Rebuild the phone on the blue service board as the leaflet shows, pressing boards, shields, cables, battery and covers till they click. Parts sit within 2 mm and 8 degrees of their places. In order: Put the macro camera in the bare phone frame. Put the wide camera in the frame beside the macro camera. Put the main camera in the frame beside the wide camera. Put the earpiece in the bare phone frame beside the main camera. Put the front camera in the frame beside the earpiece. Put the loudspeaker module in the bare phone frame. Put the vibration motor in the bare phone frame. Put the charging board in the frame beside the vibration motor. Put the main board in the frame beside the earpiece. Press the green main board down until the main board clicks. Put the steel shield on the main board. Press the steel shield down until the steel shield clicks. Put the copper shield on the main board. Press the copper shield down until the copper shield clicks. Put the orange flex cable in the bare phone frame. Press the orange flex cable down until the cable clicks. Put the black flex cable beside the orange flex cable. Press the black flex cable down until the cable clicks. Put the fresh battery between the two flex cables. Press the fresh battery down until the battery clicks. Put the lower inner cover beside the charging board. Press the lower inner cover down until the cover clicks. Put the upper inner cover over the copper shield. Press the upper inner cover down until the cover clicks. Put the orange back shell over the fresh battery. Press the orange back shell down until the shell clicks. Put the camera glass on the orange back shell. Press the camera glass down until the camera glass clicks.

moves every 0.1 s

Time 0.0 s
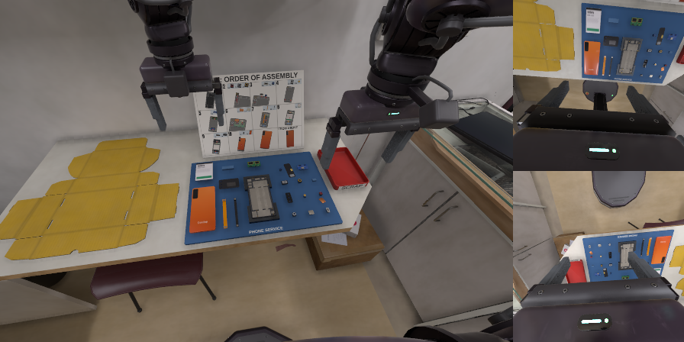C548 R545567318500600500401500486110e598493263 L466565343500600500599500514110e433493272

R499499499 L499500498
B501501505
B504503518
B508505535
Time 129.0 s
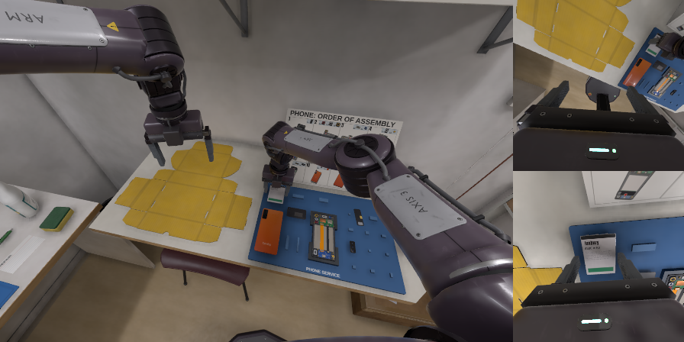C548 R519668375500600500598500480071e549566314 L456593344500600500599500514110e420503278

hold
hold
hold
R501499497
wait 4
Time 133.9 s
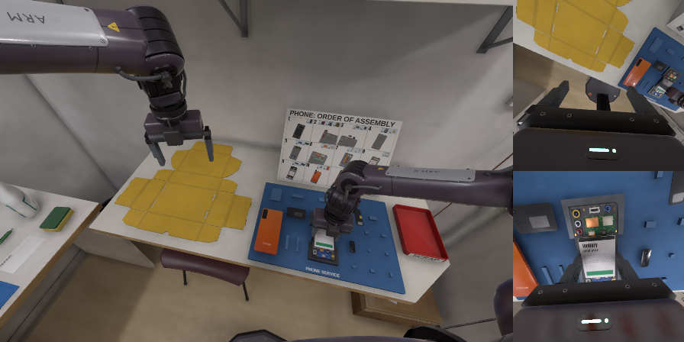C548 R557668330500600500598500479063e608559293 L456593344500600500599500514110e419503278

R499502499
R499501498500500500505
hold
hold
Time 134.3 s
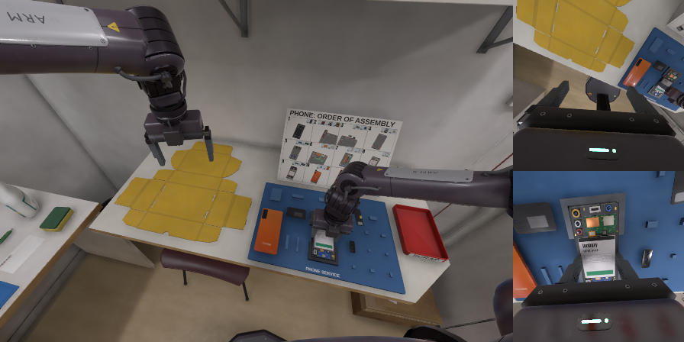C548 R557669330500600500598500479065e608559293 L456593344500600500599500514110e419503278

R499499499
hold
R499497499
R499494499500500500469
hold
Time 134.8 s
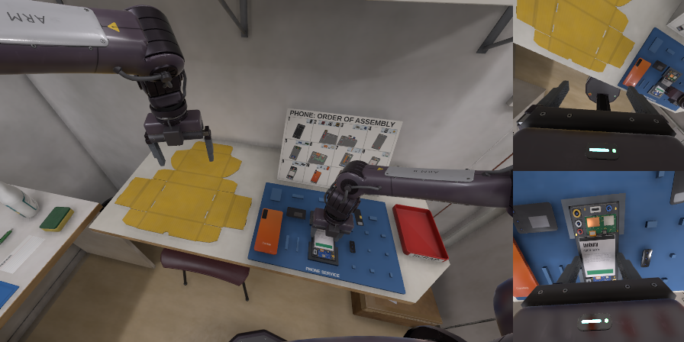C548 R557668330500600500598500479068e608559293 L456593344500600500599500514110e419503278

hold
hold
R500499499
hold
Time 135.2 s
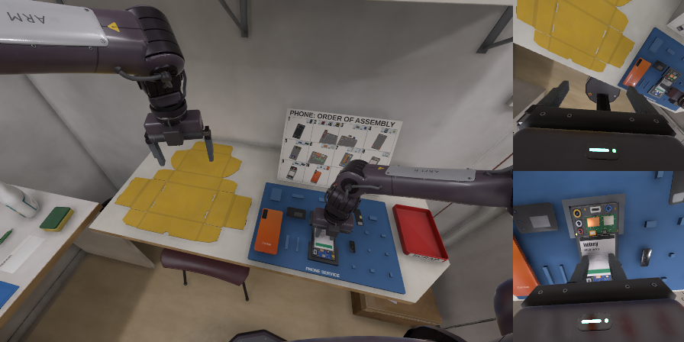C548 R557668330500600500598500479037e608559293 L456593344500600500599500514110e419503278

hold
R499500499
R499502498
R499505498
R499507499
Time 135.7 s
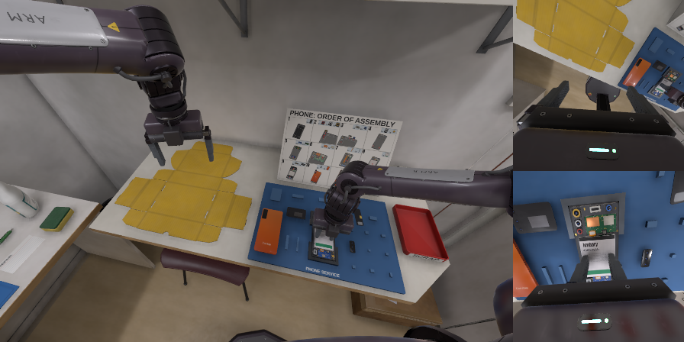C548 R557669330500600500598500479037e608559294 L456593344500600500599500514110e420503278

R499511499
R499515499
R500516498
hold
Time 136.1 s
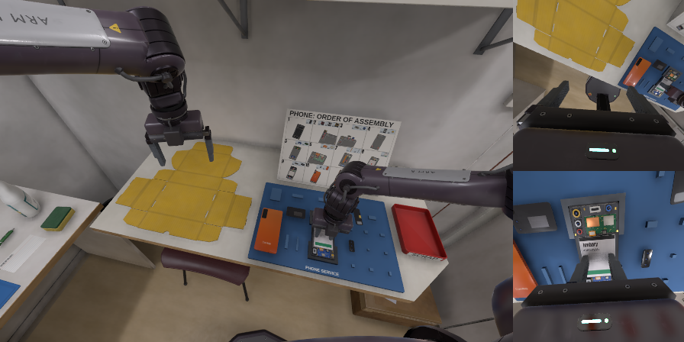C547 R557669332500600500598500479037e608560296 L456593345500600500599500514110e420504281

R500516498
hold
R500514498
R500503498
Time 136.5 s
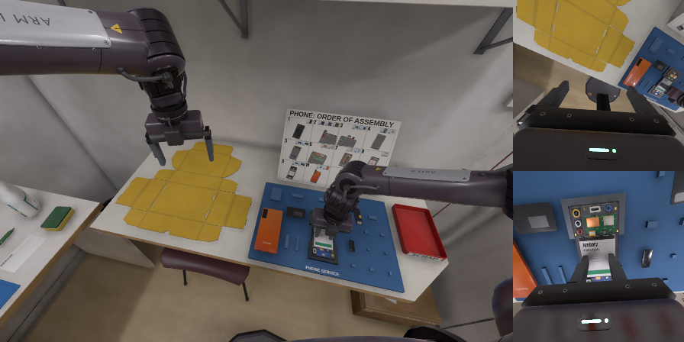C547 R557669332500600500598500479037e608560296 L456593346500600500599500514110e420504281

R500492499500501500500
R502487501500506500500
R505487502500513500464
R510491505500523500500
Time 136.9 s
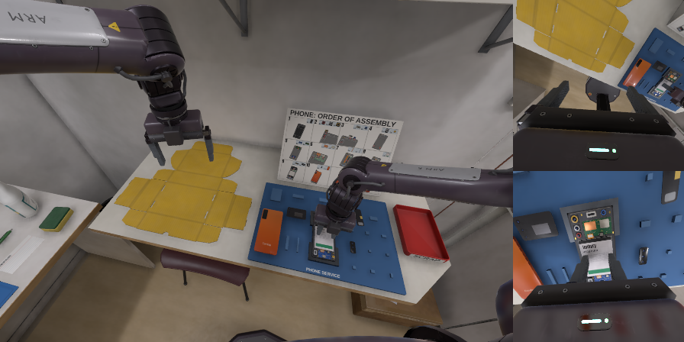C548 R558666330500600499596500473037e609558291 L456593344500600499599500514110e420503277

R514494509499532500500
R517497513499539501500
R518500516499542501500
R518500516499543501500
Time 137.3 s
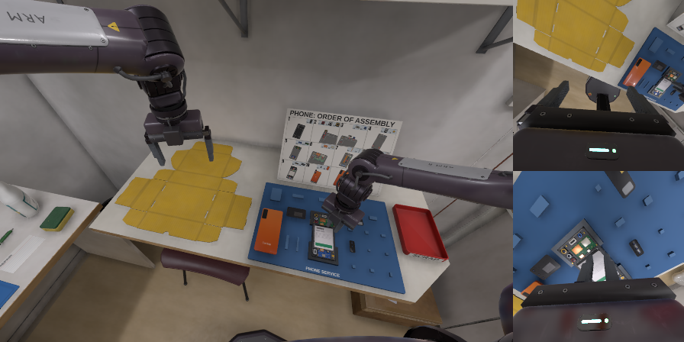C548 R566664337498600498564500423012e611559290 L456593345500600500599500514110e420503279

R519499515500544501500e502501498
R519499514500544501500
R518498514500544501500
R518499514500543501500
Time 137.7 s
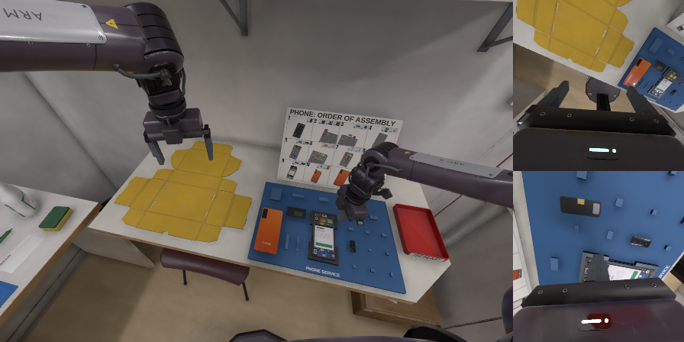C548 R574663344496600500501500400000e613560288 L455592344500600500599500514110e419503278

R519500514501543501500
R519500515501544501500
R519499515501544501500
R518499514501543501500e497502503
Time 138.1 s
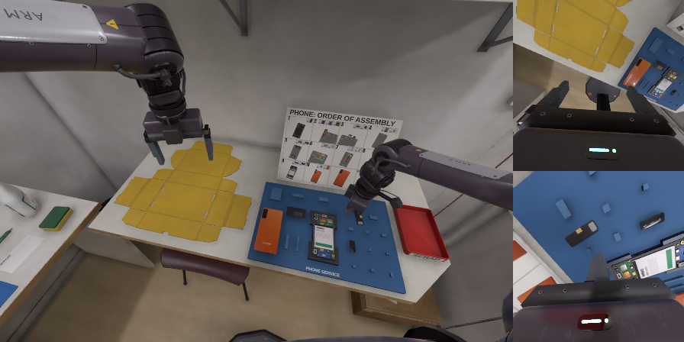C548 R583663351495600504439500421000e613562287 L455592344500600500599500514110e419503278

R518499514502543501500
R518498515502543500500
R519499514501543500500
R517502514502541500500
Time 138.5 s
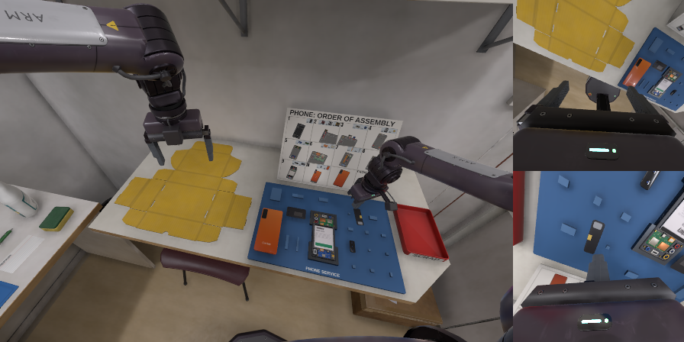C548 R592664358498600508403500476000e612564287 L455592344500600500599500514110e419503278

R515505512502537500500
R511508508501527500500
R507510504501517500500
R502507501501508500500
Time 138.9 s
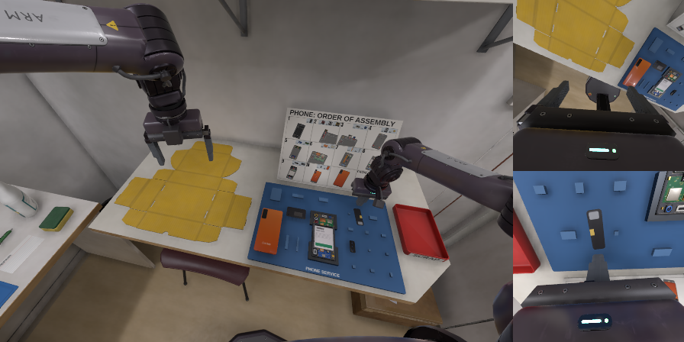C548 R597668363502599510402500519000e610567289 L455592344500600500599500514110e419503278

hold
R499499499500500499500
hold
hold
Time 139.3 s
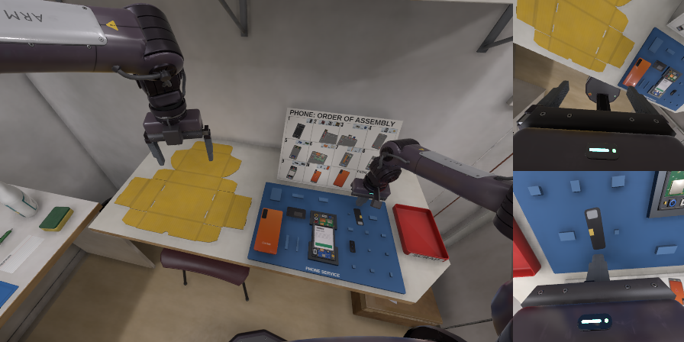C548 R597668363503599510402501521000e609568290 L455592344500600500599500514110e419503278

hold
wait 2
R499503498
R499507498500500501500
R499508499
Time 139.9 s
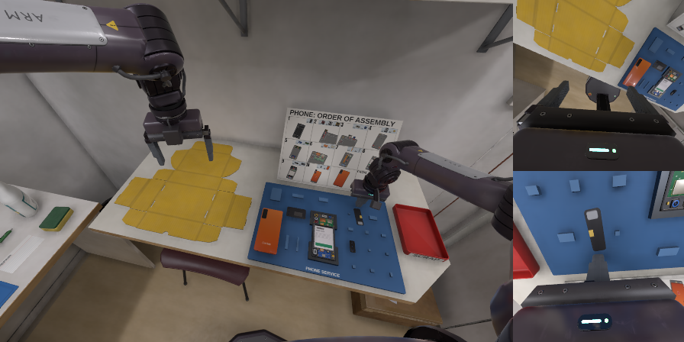C548 R597670363502599510402500521000e609568290 L455592344500600500599500514110e419503278

R499505499
R499502495
R498501489e504496496
R496501480
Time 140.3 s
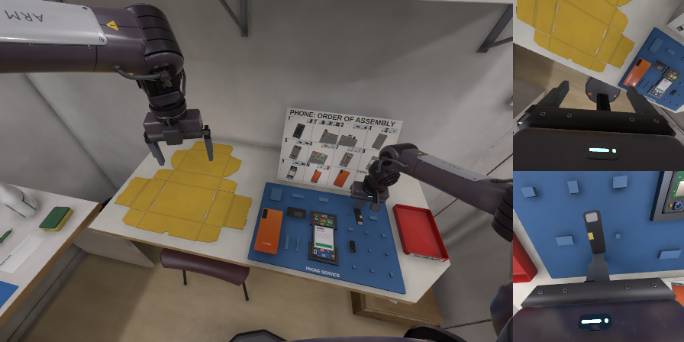C548 R597671362502599511402500521000e610568289 L455592344500600500599500514110e419503278

R495501474
R494501470
R493501468
R492501468500500500500
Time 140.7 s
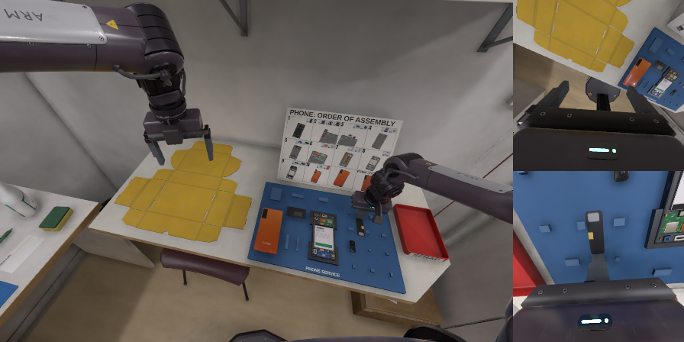C548 R595671350502599511402500521000e616566281 L455592344500600500599500514110e419503278

R492501467
R493501468
R493501466
R493501468
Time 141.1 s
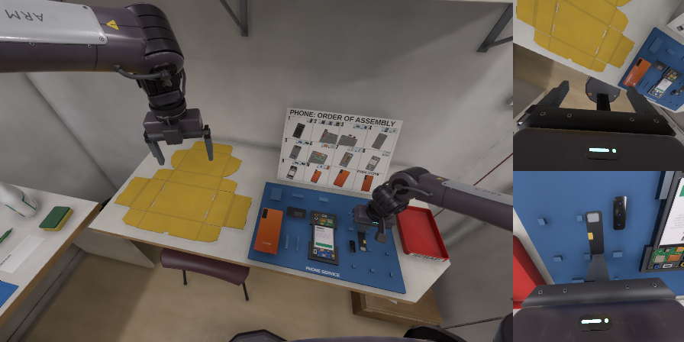C548 R592671337502599511402500521000e622563273 L455592345500600500599500514110e420503278

R493501468
R493501469
R493501469
R493501469
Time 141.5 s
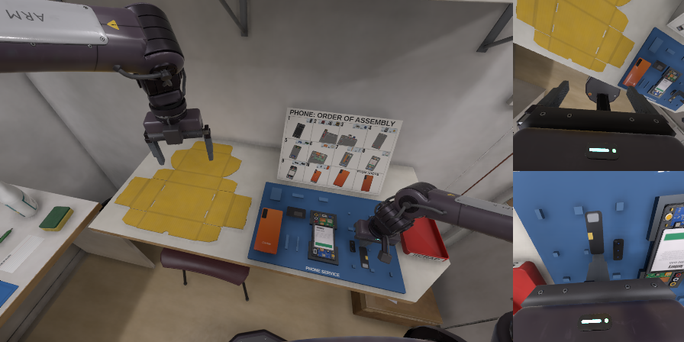C548 R589671324502599511402500521000e625560266 L455592345500600500599500514110e420503278

R493501468
R493501468
R494501473
R496501480
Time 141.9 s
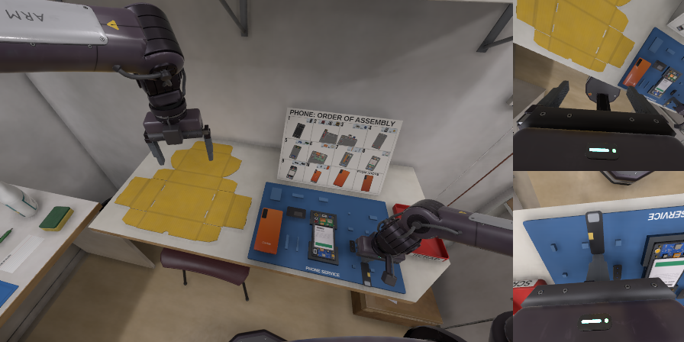C548 R586671311502599511402500521000e627557260 L455592345500600500599500514110e420503279

R497501488
R499501495
hold
hold
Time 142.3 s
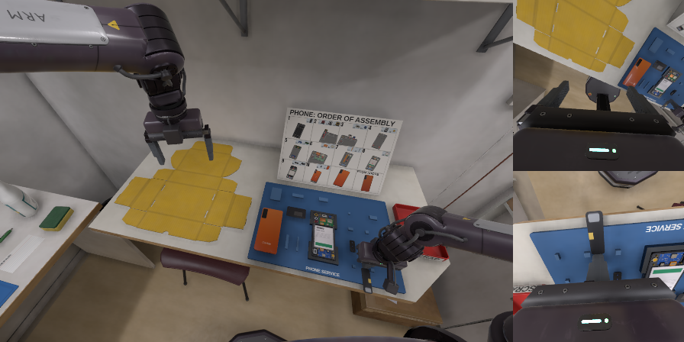C548 R586671308502599510402500521000e628556259 L455592345500600500599500514110e420503279

hold
R500495500
R500489500500499500500
R499484500500494500500
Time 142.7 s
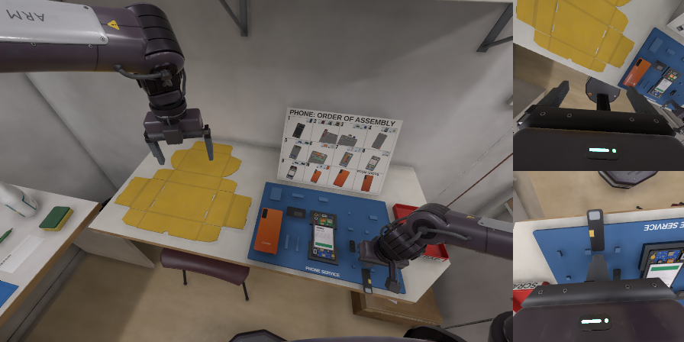C548 R586668308502599510402500519000e628556258 L455592345500600500599500514110e419503278

R498483497500487500533
R498486495500477500500
R498491493499467500500
R498496492499461499500
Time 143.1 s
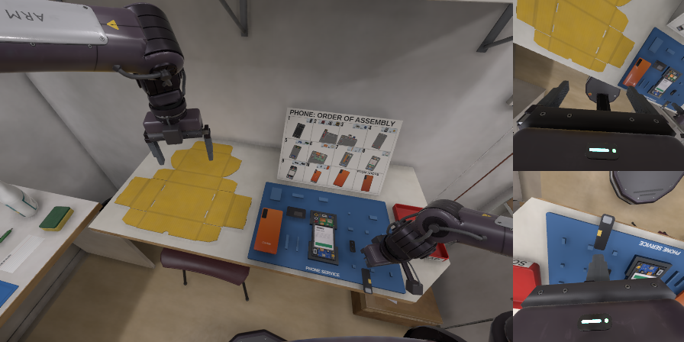C548 R585664306498600509402500478000e629552254 L455592345500600500599500514110e420503279

R498498491499458499500
R497499491499456499500
R497499491499456499500
R497499490499456499500
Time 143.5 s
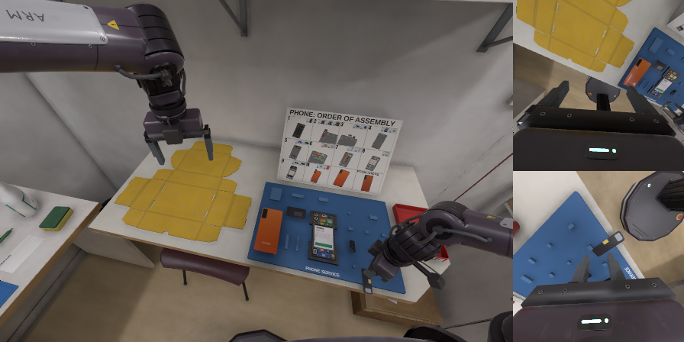C548 R584663302495600505431500428033e629551253 L455592345500600500599500514110e419503279

R498499490499456499500
R498499491500456498500
R497500491500456498500
R497500490500456498500
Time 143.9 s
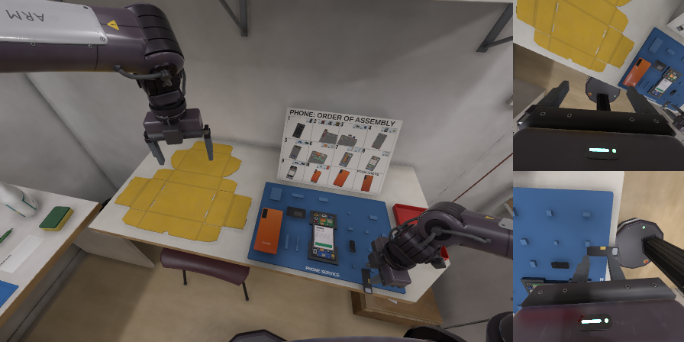C548 R583664298495600500499500400033e629551253 L455592345500600500599500514110e419503279

R498499490500457499500
R498499490500457499500
R497499490501456498500
R497499491502456499500
